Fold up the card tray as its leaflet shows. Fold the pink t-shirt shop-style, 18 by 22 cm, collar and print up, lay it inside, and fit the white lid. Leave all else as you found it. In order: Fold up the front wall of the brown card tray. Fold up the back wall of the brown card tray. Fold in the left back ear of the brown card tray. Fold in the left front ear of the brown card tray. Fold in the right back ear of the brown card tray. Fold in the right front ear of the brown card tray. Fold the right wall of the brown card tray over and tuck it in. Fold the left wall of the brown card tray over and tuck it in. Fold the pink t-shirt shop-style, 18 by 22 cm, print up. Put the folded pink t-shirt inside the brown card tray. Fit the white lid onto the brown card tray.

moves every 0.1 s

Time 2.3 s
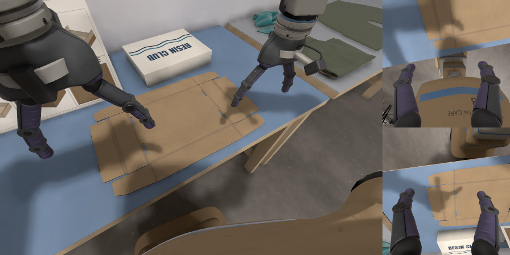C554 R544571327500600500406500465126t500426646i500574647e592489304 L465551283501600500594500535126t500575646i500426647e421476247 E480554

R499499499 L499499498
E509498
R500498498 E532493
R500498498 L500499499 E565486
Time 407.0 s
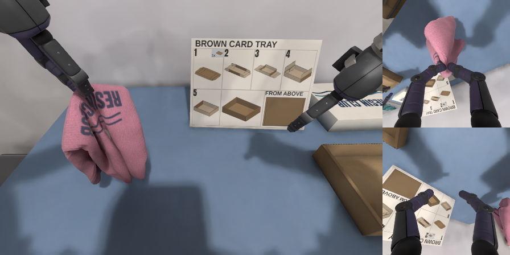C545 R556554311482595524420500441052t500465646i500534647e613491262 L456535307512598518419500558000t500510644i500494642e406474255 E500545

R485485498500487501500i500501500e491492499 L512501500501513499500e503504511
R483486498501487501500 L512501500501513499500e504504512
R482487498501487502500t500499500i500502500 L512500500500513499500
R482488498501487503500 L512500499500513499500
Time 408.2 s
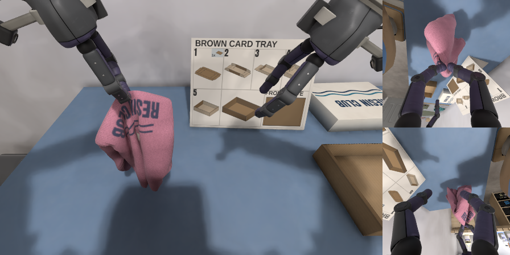C545 R531541309461591513465498406058t500462646i500537647e603486266 L473538308524597509465500594000t500510644i500494642e412476263 E500545

R479490498501488504500t500499500 L512501500500513499500
R479490498501488504500 L512501500500513499500
R479490498502487504500t500499500 L512501500501513498500
R479490498502487503500 L513501500501513498500
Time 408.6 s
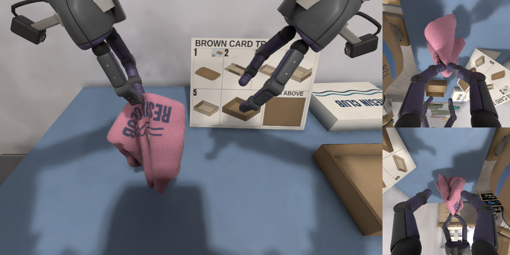C545 R521537309454589506484499401060t500462646i500538647e599486269 L479539308526596504484500599000t500510644i500494642e416477266 E500545

R480490498501488503500 L512501500501512499500
R484492498501490503500 L509500499500510499500
R488494498501493503500 L507500499500507499500
R493496498 L504499499500504500500
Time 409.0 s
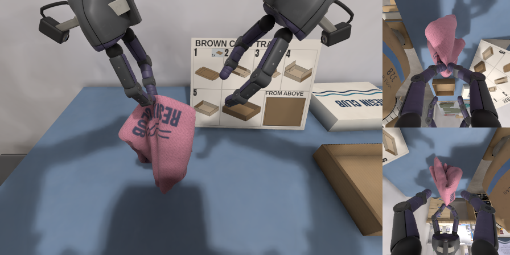C545 R514534308450587500499500400060t500461646i500538647e594485271 L483540308528596500499500600000t500510644i500494642e419478268 E500545

R498498499500499500500
hold
hold
hold
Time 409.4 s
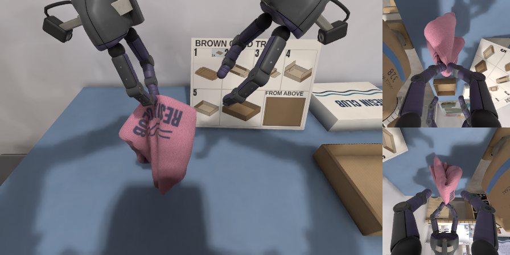C545 R514533308450587500500500400060t500461646i500538647e594485272 L483539308527596500500500600000t500510644i500494642e420477268 E500545

hold
hold
hold
hold
